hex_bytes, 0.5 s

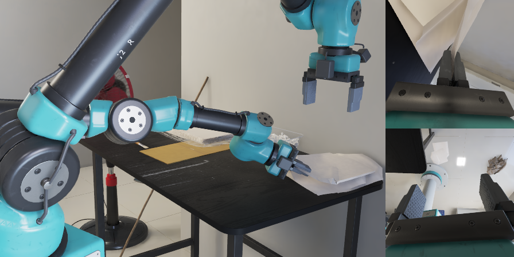R 301 219 1062, 0 100 0, 73 0 -68, 94. L 329 484 1370, 91 42 2, 42 -91 1, 2. Camera 532, 0 26 97, 100 -1 0

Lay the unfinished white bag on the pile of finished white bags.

8008008008008008000008027FA797800800800C47
